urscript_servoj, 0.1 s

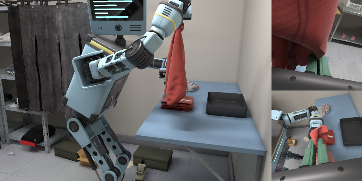R joints 132 30 -48 73 132 -95 -30, 466 -97 1371, -14 83 -54, 99 17 0, 6. L joints 101 34 -75 121 92 -32 -10, 409 -77 1063, 1 -94 -34, -100 -1 -1, 3. Torso joints 412. Base. Camera 646 -1427 1361, -29 93 -25, 96 29 0
servoj([2.3024, 0.5156, -0.8460, 1.2709, 2.2991, -1.6510, -0.5150]) # right
rq_move(240) # right
servoj([1.7679, 0.5998, -1.3150, 2.1074, 1.6030, -0.5537, -0.1795]) # left
rq_move(249) # left
set_torso([0.412])
set_base([0.000, 0.000, 0.0000])

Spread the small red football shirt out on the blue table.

servoj([2.3046, 0.5231, -0.8474, 1.2800, 2.2942, -1.6472, -0.5050]) # right
rq_move(245) # right
servoj([1.7722, 0.6044, -1.3155, 2.1124, 1.5974, -0.5565, -0.1673]) # left
rq_move(248) # left
set_base([0.000, 0.000, 0.0001])
